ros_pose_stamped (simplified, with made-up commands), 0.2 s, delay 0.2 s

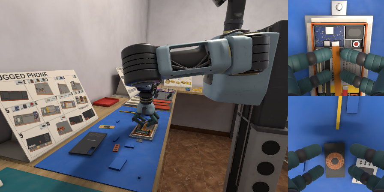R 427 -235 39, 26 3 -97, 11 -99 0, 35, tips 19 -26 110, 19 25 110, -19 26 110, -19 -26 110. L 371 -28 18, 0 -25 -97, -100 2 0, 10, tips 19 13 109, 19 -13 109, -19 -14 109, -19 13 109. Base. Camera 238 708 326, 20 -96 -21, -97 -21 6
right_pose: {position: {x: 0.4266, y: -0.2348, z: 0.0385}, orientation: {x: -0.990, y: -0.052, z: -0.132, w: 0.007}}
right_gripper: {position: 0.0351}
right_thumb: {thumb_x: 0.0186, thumb_y: -0.0258, thumb_z: 0.1101}
right_index: {index_x: 0.0186, index_y: 0.0254, index_z: 0.1103}
right_middle: {middle_x: -0.0186, middle_y: 0.0256, middle_z: 0.1104}
right_ring: {ring_x: -0.0186, ring_y: -0.0257, ring_z: 0.1104}
left_pose: {position: {x: 0.3714, y: -0.0280, z: 0.0176}, orientation: {x: 0.693, y: -0.710, z: 0.088, w: 0.090}}
left_gripper: {position: 0.0100}
left_thumb: {thumb_x: 0.0186, thumb_y: 0.0133, thumb_z: 0.1091}
left_index: {index_x: 0.0186, index_y: -0.0129, index_z: 0.1092}
left_middle: {middle_x: -0.0186, middle_y: -0.0135, middle_z: 0.1091}
left_ring: {ring_x: -0.0186, ring_y: 0.0135, ring_z: 0.1092}
base: {forward: 0.0000, left: 0.0000, turn_left: 0.000}

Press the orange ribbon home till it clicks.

right_pose: {position: {x: 0.4266, y: -0.2349, z: 0.0386}, orientation: {x: -0.990, y: -0.052, z: -0.132, w: 0.006}}
right_gripper: {position: 0.0352}
right_thumb: {thumb_x: 0.0186, thumb_y: -0.0264, thumb_z: 0.1101}
right_index: {index_x: 0.0186, index_y: 0.0263, index_z: 0.1102}
right_middle: {middle_x: -0.0186, middle_y: 0.0254, middle_z: 0.1102}
right_ring: {ring_x: -0.0186, ring_y: -0.0260, ring_z: 0.1105}
left_pose: {position: {x: 0.3702, y: -0.0340, z: 0.0199}, orientation: {x: 0.693, y: -0.710, z: 0.088, w: 0.090}}
left_gripper: {position: 0.0101}
left_thumb: {thumb_x: 0.0186, thumb_y: 0.0130, thumb_z: 0.1088}
left_index: {index_x: 0.0186, index_y: -0.0126, index_z: 0.1090}
left_middle: {middle_x: -0.0186, middle_y: -0.0131, middle_z: 0.1090}
left_ring: {ring_x: -0.0186, ring_y: 0.0126, ring_z: 0.1095}
base: {forward: 0.0000, left: -0.0001, turn_left: 0.000}
